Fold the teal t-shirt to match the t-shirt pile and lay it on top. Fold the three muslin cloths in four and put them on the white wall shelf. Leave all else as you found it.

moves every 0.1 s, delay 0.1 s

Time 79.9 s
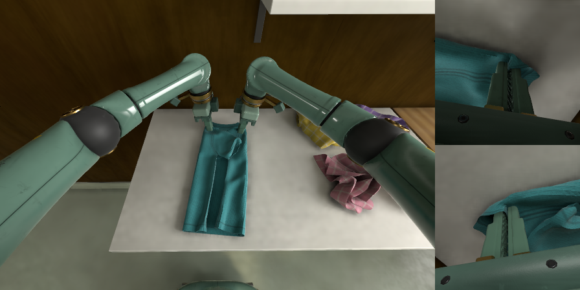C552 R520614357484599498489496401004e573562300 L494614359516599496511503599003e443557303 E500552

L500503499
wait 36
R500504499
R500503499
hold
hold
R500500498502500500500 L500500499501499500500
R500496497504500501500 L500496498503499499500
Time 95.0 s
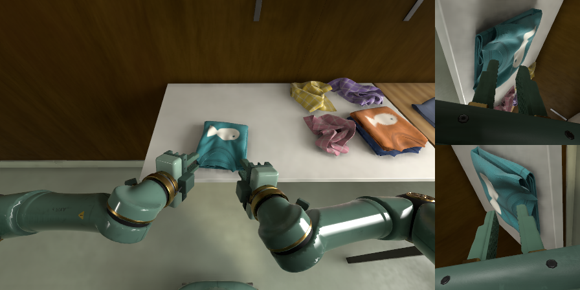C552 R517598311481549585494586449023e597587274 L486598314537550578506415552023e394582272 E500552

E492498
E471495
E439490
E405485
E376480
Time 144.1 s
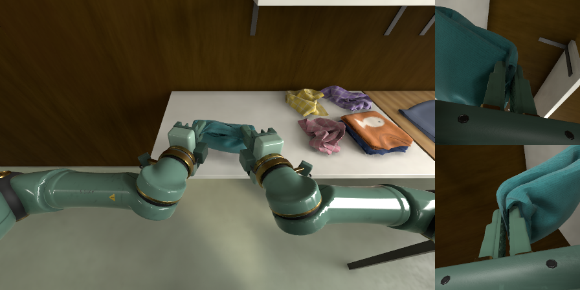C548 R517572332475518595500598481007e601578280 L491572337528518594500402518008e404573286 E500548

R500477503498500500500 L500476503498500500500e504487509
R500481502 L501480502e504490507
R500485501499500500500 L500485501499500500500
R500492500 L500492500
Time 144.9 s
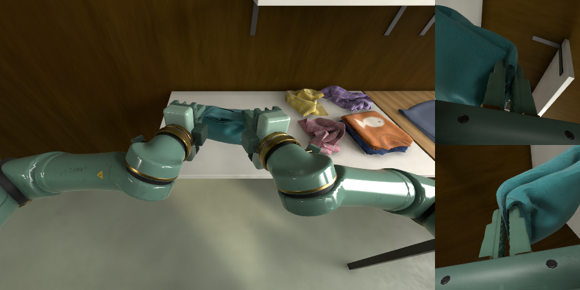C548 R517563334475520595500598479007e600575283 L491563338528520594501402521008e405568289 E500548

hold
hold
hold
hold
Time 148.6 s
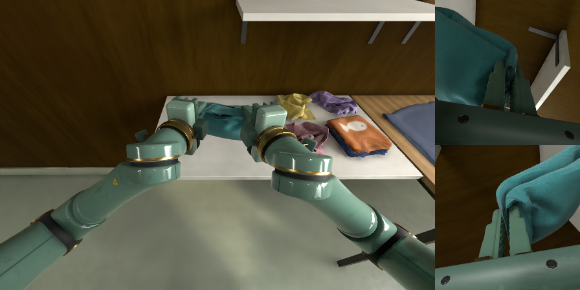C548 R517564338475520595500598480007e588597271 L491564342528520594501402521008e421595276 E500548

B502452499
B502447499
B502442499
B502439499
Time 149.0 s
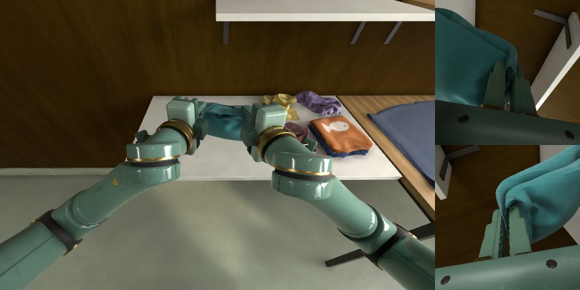C548 R517564338475520595500598480007e589597271 L491564342528520594501402521008e422595277 E500548

B503435499
B503433499
B503431499
B502430499
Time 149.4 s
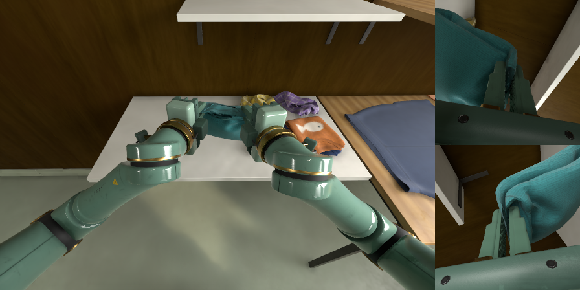C548 R517564338475520595500598479007e590597271 L491564342527520594501402521008e422595276 E500548

B502429499
B503430499
B503431499
B503433499
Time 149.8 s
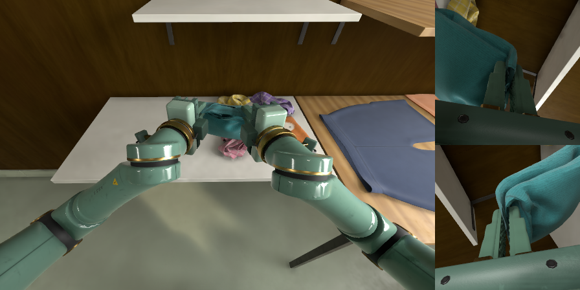C548 R517564338475520595499598480007e589597271 L491564342527520594501402521008e422595277 E500548

B502436499
B502439499
B502442500
B502446500
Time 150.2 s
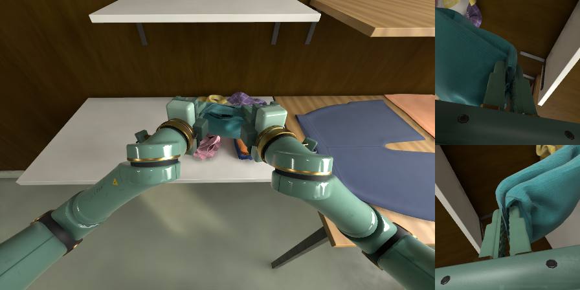C548 R517564338475520595499598480007e589597271 L491564342527520594501402521008e421595277 E500548

B502452499
B502457499
B502463499
B501469500
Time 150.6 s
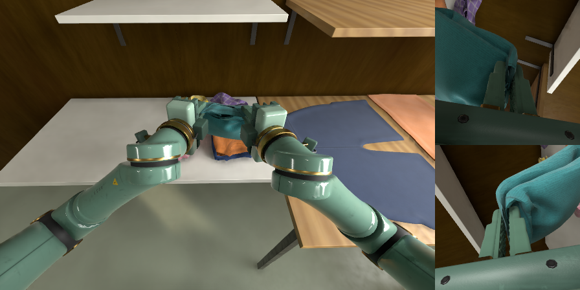C548 R517564338475520595500598480007e588597271 L491564342527520594501402521008e420595277 E500548

B501476500
B501482500
B500490500
hold
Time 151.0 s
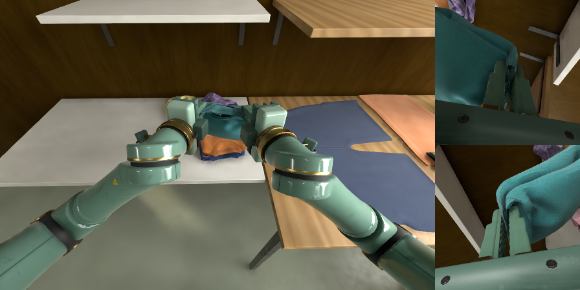C548 R517564338475520595499598480007e586597271 L491564342527520594501402521008e418595276 E500548

hold
hold
hold
hold
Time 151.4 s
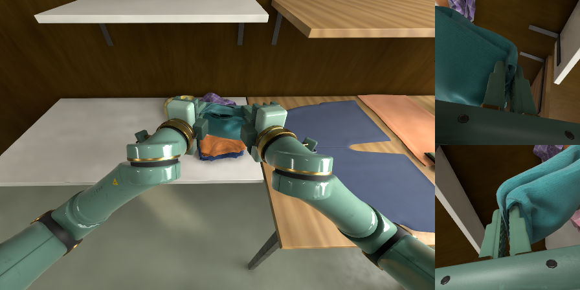C548 R517564338475520595500598480007e586597271 L491564342527520594501402521008e418595276 E500548

hold
hold
hold
hold
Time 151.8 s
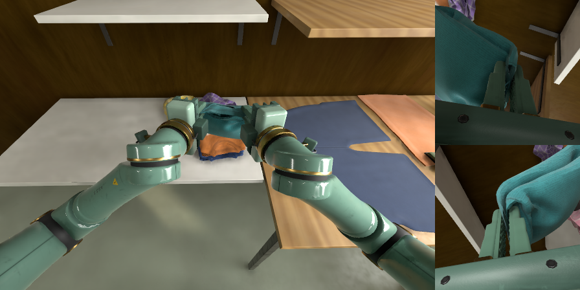C548 R517564338475520595500598480007e586597271 L491564342527520594501402521008e418595276 E500548

hold
hold
hold
hold
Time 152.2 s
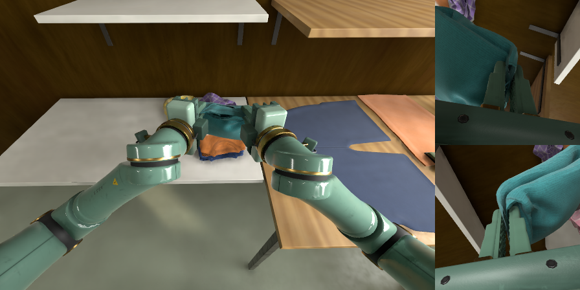C548 R517564338475520595500598480007e586597271 L491564342527520594501402521008e418595276 E500548

R500500504500499500500 L500499502500499500500
R500500510500498500500 L500500506499498500500
R500500516499496500500 L500500511499496500500
R500500520499495500500 L500500514499495500500
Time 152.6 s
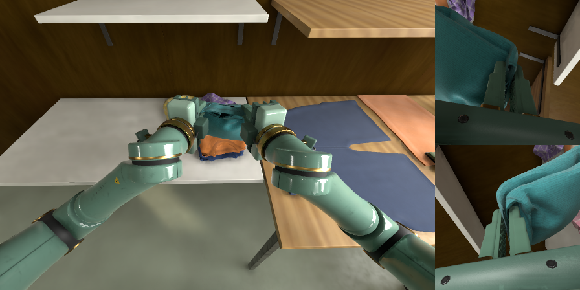C548 R517564340474520595500598479007e587596272 L491564344526520594500402521008e419595277 E500548

R500500522499495500500 L500500515499495500500
R500501522499495500500 L500501515499495500500
R500502522498494500500 L499502516499494500500
R500502521498494499500 L499502516499494499500
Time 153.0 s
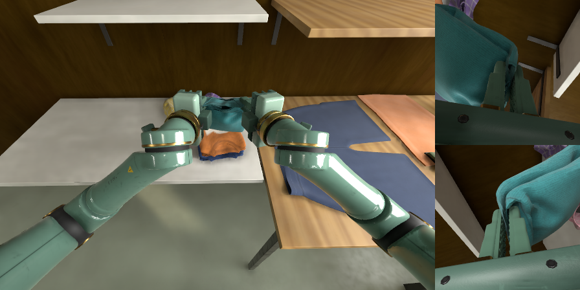C548 R517564350467522592502597478007e593590276 L491565351518522596499403523008e425594280 E500548

R500502521499494499500 L499502516499495499500
R499503520499494500500 L499502516499495500500
R499503520499495500500 L499503516499495500500
R500503520499495500500 L499503516499495500500
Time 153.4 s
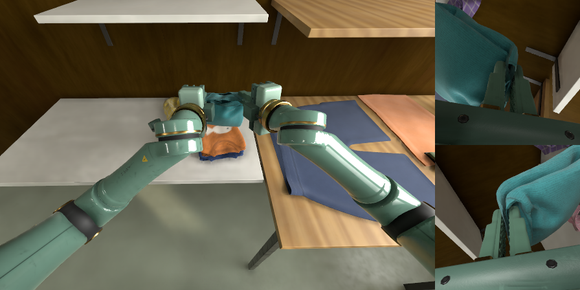C548 R517566359460524588504597476007e595585279 L490566358511524597496403524008e429593282 E500548

R499504520499495500500 L498504516499495500500
R499504520499494500500 L499504516499494500500
R499505519498494500500 L499504516498494500500
R500504519498495500500 L499504517498495500500
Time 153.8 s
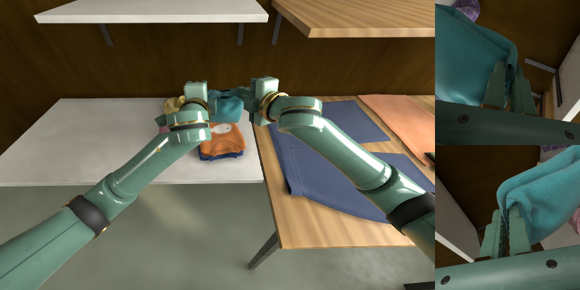C548 R516567368453525585506597475007e597580282 L490568365503525597494404526008e434591284 E500548

R499506519497497499500 L498506517497497499500e504492508
R498507519496498499500 L497508517496498498500
R497510518495499498500 L496510517495499498500
R496511517494500498500 L496511517495500498500
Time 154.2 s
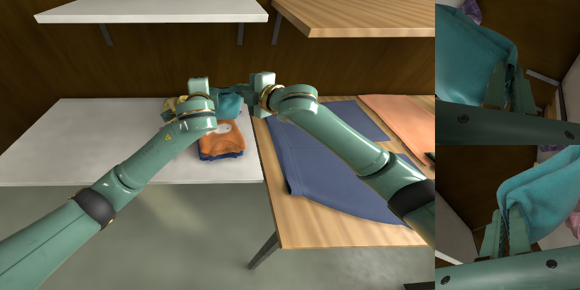C548 R516570377450530581508595470007e595576287 L489571373499530595491405530007e435588287 E500548

R497510514495500499500 L497510514495501499500
R498508509497500499500 L497507510496500499500
R499504504 L499504504
hold
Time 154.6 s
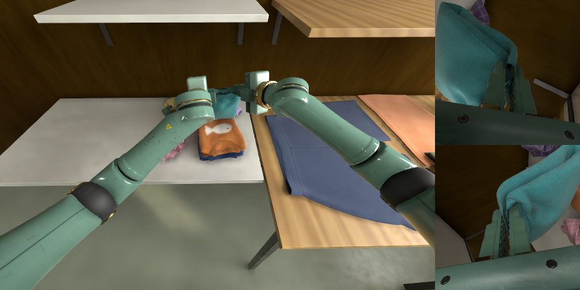C548 R514574382450536579510593465007e592574289 L488575378500536593490407536007e436586288 E500548

hold
hold
hold
hold
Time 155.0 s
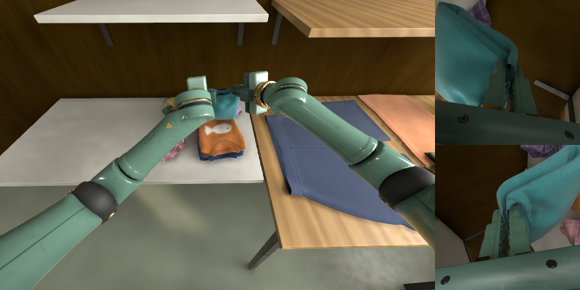C548 R514575382450536579510593464007e592574289 L488575378500536593489407536007e435586288 E500548

L499499500
hold
hold
hold
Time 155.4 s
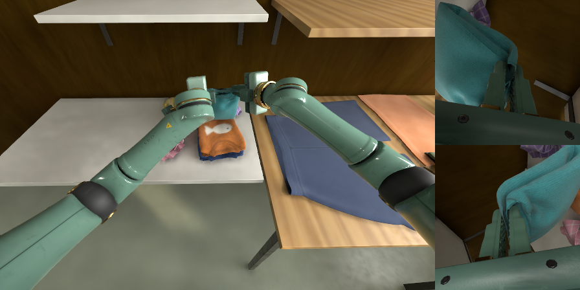C548 R514575382451536579510593464007e592574289 L488575378500536593490407536007e435586288 E500548

hold
hold
hold
hold
hold
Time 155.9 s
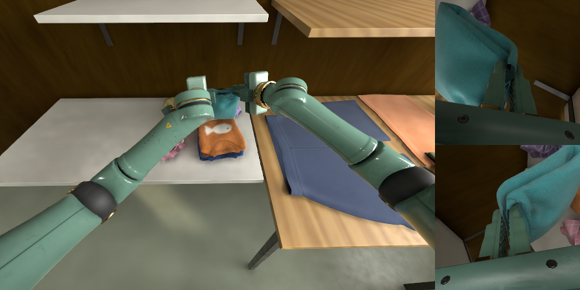C548 R514575382451536579510593464007e592574289 L488575378500536593490407536007e435586288 E500548

hold
R500502501499500500500 L500502501
R500505503498500500500 L500506502499500500500
R499509503498500499500 L499510503498500500500
R499511502497500499500 L499511502497501499500
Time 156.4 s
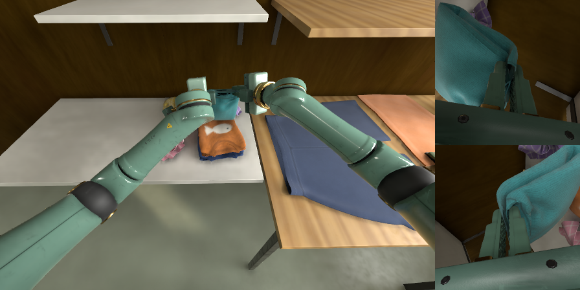C548 R514577383451538578511592462007e591574290 L488577379500537593490408537007e435586288 E500548

R500512500497500499500 L499511500497501499500
R501510497497500499500 L500511497497500499500
R501509493497500499500 L502510493497500499500
R502508489497500499500 L503508489497500499500
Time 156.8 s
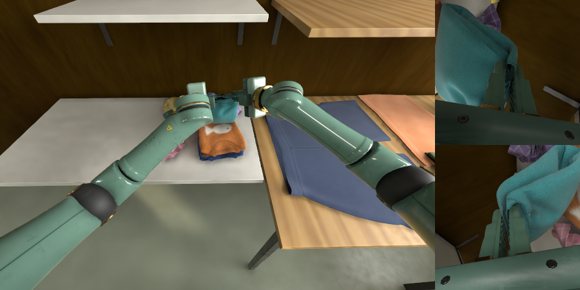C548 R514582382451542577512590458007e591574289 L488582379501541591488410541007e435588287 E500548

R502508486497500499500 L503507486498500499500
R503508486497500499500 L502509485497500499500
R503508487497500499500 L502509487497500499500
R502509488 L502509488497500500500
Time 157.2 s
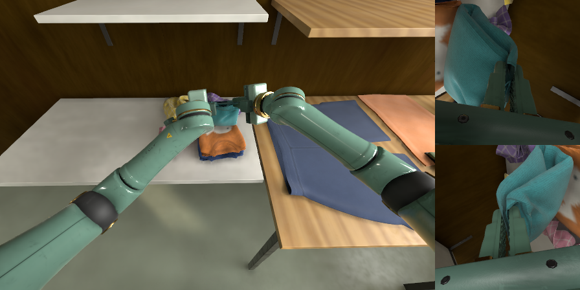C548 R515585377452546575513588455007e594576287 L489586373502545589487412545007e435591284 E500548

R502510489498500499500 L503509489498500500500
R502510489497500499500 L502509489498500499500
R502510489 L502510490497500499500
R501510490498500500500 L502510490
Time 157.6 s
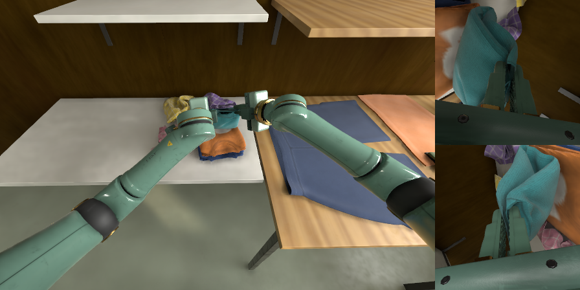C548 R516590373452548573514587452006e596578285 L490590369502548588487413548007e436594281 E500548

R502510490498500500500 L502510490498500500500e499504495
R502510490497500499500 L502510490498500499500e498504495
R502510490497500499500 L502511490497500499500e499504495
R501510491 L502511491497500499500
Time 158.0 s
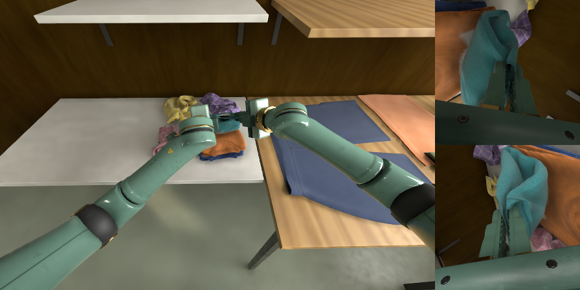C548 R517594369453551572514585449006e597579283 L491594365503551586486415551007e435596279 E500548

R501509493498500499500 L501508493
R501506494 L500506495499500500500
R500502497 L500503497499500500500
hold
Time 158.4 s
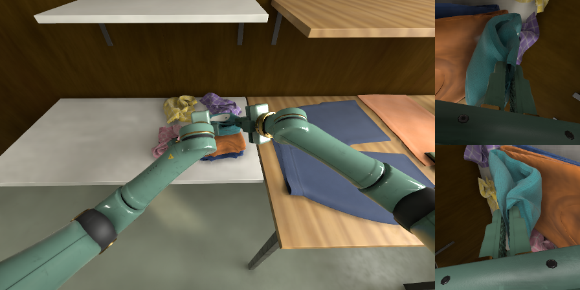C548 R517597366453553571515584447006e598580281 L491597363503552585486416552007e435597278 E500548

R500500500
hold
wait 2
R500501498 L500501498
R501502497 L501503496
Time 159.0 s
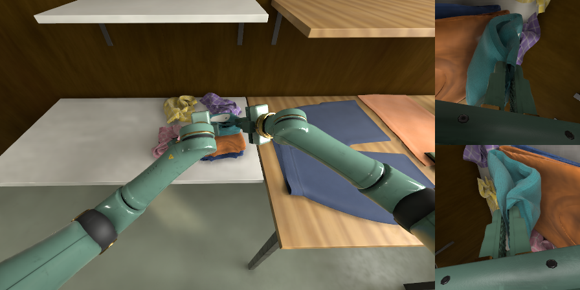C548 R517598366453553571515584447006e598580281 L491597363503553585486416552007e435598277 E500548

R501505495499500500500 L501505495499499500500
R501507494 L501506494
R501508493499499500500 L501508493499500499500
R501508494 L501508493499500499500
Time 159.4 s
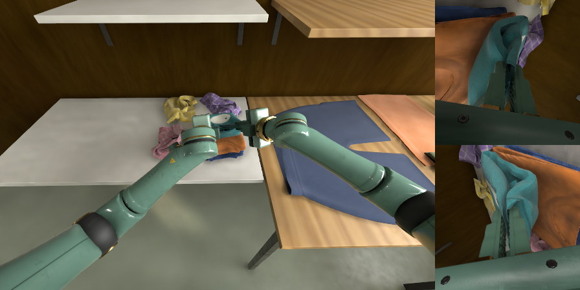C548 R518600364453554570515583446006e599582280 L491600361503554584485417553007e435599276 E500548

R501508494499500500500 L501508494
R501508494499500500500 L502508494499500500500
R501508494 L501508494
R500508494499500500500 L501508494499500499500
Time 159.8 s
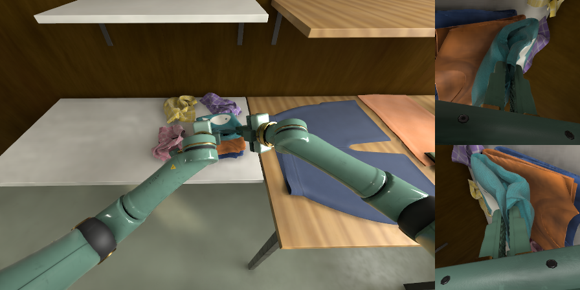C548 R518604362453555569515582445006e600583278 L492604358503555584484417554007e435601274 E500548

R501509495 L501509495
R501509495499500499500 L501509495498500500500
R501509495498500499500 L500509496498500500500
R501509495 L501509496
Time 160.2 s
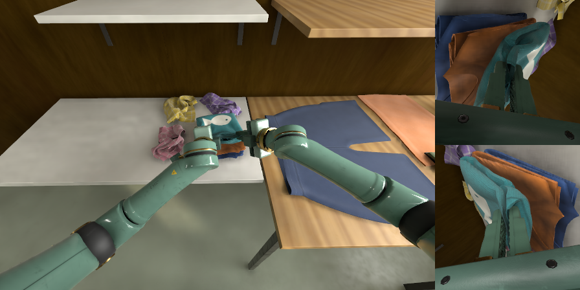C548 R519608360453556568516581444007e600584276 L492608356503556583484419556007e435602272 E500548

R501509496498500500500 L501509495499500499500
R501509496 L501509495498500500500
R501507497 L500507497
R500506497499500499500 L500506498499500500500
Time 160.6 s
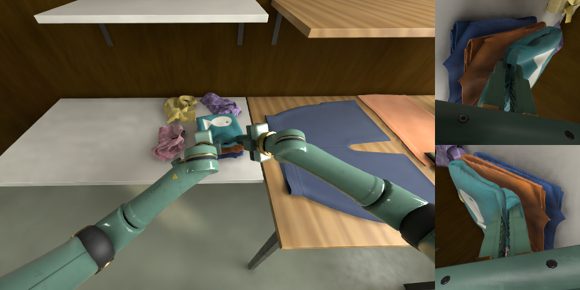C548 R519611359453557567516580443007e600585275 L493611355503558582484420557008e435603270 E500548

hold
hold
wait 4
L500499499
R500499500500500500497 L500499499499500500497
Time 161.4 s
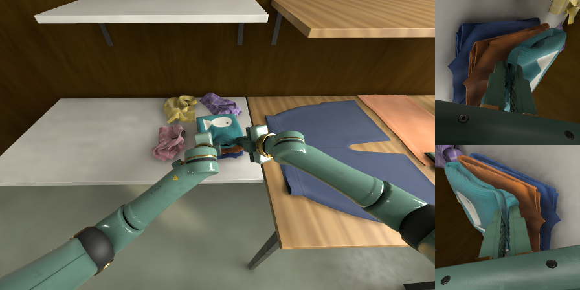C548 R519612359454558567517580442007e600585275 L493612355503558582483420557008e435603270 E500548

R500497500 L500498500499500500506
R500496500500500500508 L500497501500500500510
R500496501 L500496501500500500507
R499496502500500500507 L499496501500500500504
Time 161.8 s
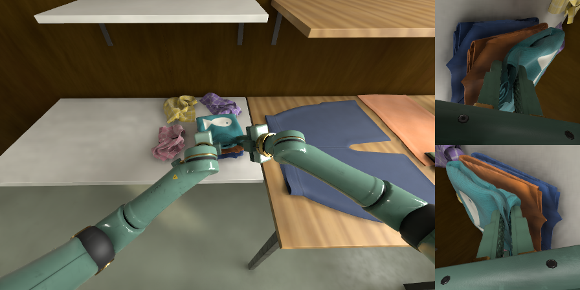C548 R519611359454558567517580442013e600585275 L493611355503558581483420558017e435603270 E500548

R499497502 L499496502
hold
R500498499 L500499500
R500498498 L501499498
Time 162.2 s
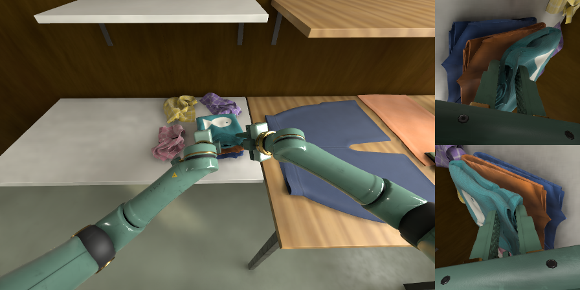C548 R519610359454558567517580442020e600585276 L492610355503558581483420558020e435603271 E500548

R501499496 L501499496
R501500495 L501499495
R501499493 L501499493
R501499492 L502499491
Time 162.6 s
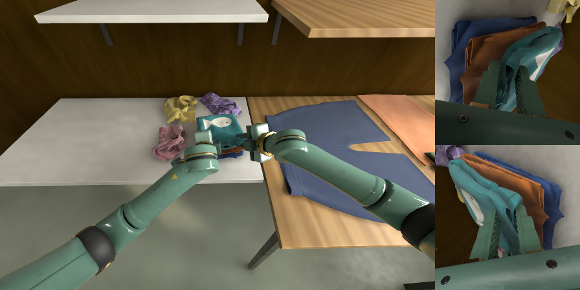C548 R519610358454558567517580442020e601585275 L493610354503558581483420558020e435603270 E500548

R502499490 L502499490
R502499489 L502499489
R502499488 L502499488
R502499487 L502499487
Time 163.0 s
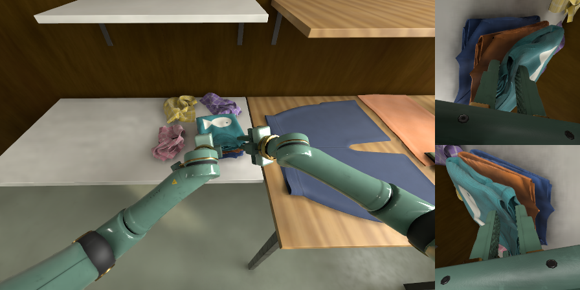C548 R520610354454558567516580442020e603585273 L493610350504558581483420558020e436605268 E500548

R502499487 L503498487
R502498487 L503498487e501503495
R502498488 L503499488e500503495
R502498488499500500503 L502498489500500500503e501503495
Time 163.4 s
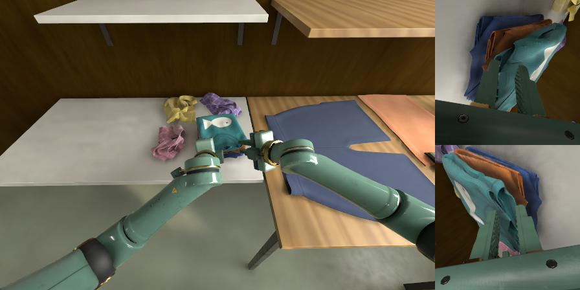C548 R521609348454558567517580442020e606586269 L495609345504558581483420558020e436606264 E500548

R502494489498502500500 L502494489498502499500e502502496
R502490489497504499505 L502490489496504499504
R502483490496505499500 L502483490495505499500
R502478491495506499500 L502479490495505499500
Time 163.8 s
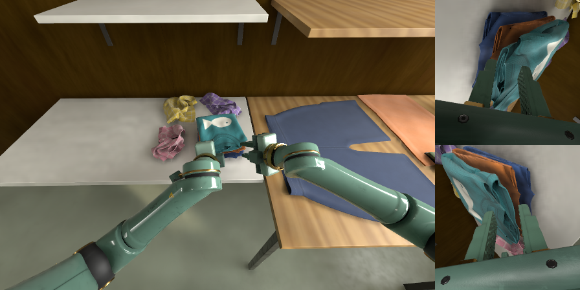C548 R522607344457560567515578439028e607585269 L495607340507561579485422561028e438607263 E500548

R502480492495505499500 L502479492496505499500
R501485494497503499500 L501484494497504500500
R500491497 L500491497
R500496499499501500503 L500497499500500500503
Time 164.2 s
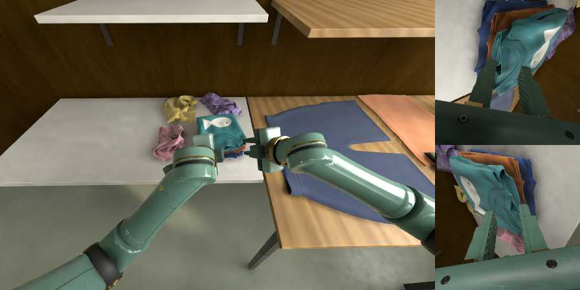C548 R523599341461564566512575435028e606583272 L496599337513565575488426566028e441607264 E500548

hold
R499499500500500500500
hold
hold
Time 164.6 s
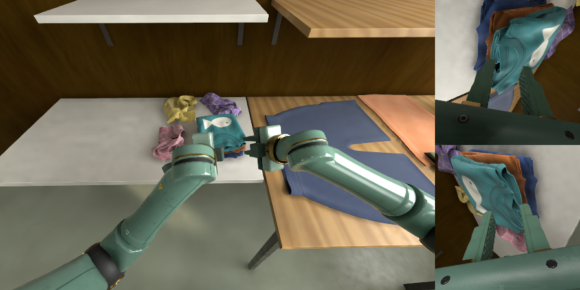C548 R522599341461565566512574434031e606583272 L496599337512565575488426566031e441607263 E500548

R500500499
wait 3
B501504500
B502511500
B502520500
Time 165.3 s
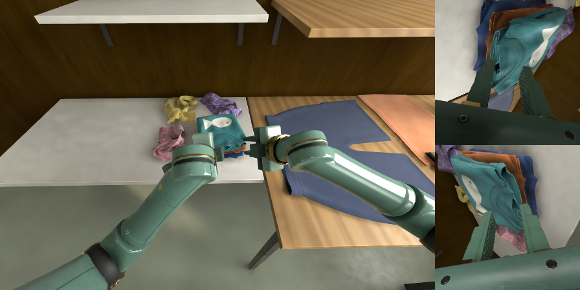C548 R522599341461564566512574434031e605583272 L496599337512565575488426566031e440607264 E500548

B503528501
L499499499 B505535501
B506543500
B507550500
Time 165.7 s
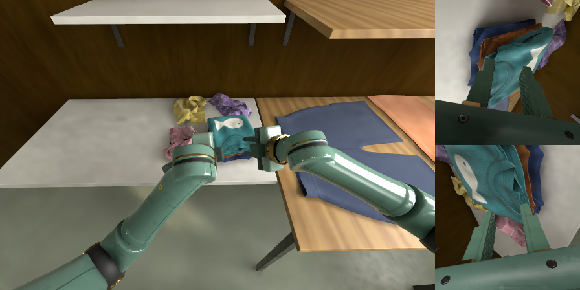C548 R522599341461564566512574434031e605583272 L496599337512565575488426566031e441607263 E500548

B507556501
B508561501
B509566501
B510570501
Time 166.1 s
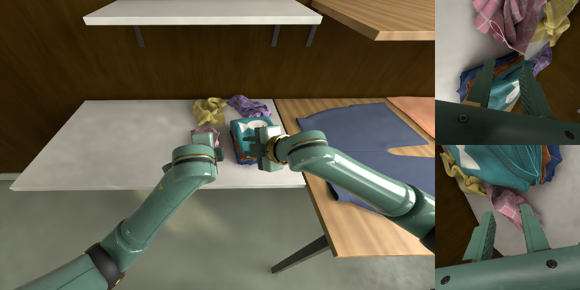C548 R522599341461564566512574434031e605583272 L496599337512565575488426566031e441607264 E500548

B510572501
B510573501
B509574501
B509573501
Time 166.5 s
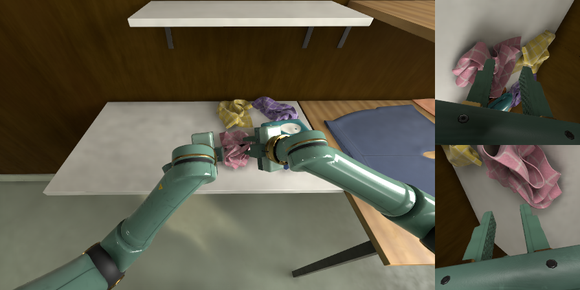C548 R522599341461565566512574434031e606583272 L496599337512565575488426566031e441607263 E500548

B510572501
B510570501
B509567501
B508563501
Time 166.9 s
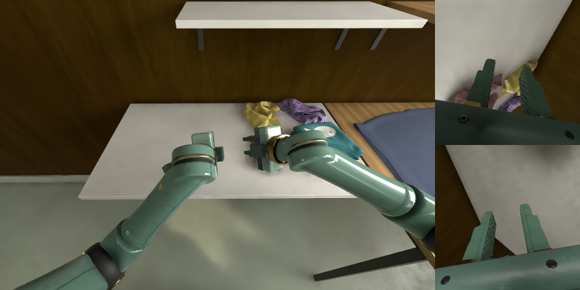C548 R523599341461565566512574434031e606583272 L496599337512565575488426566031e441607263 E500548

B507557501
B507552501
B506545501
B505538500
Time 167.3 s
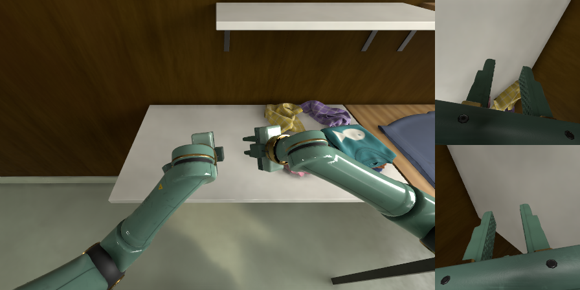C548 R523599341462565566512574434031e606583272 L496599337513565575488426566031e441607263 E500548

B504530500
B503522500
B502513501
hold
